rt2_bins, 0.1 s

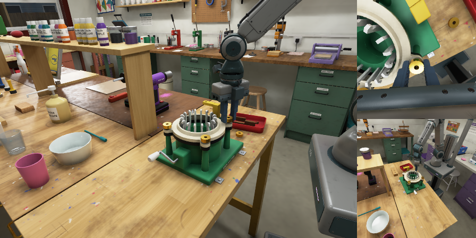R 439 13 1000, 0 0 -100, -64 -77 0, 26. Camera 316 643 1312, 39 -80 -44, -91 -42 -4

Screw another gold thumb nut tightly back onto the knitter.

0 128 128 128 128 128 86 255
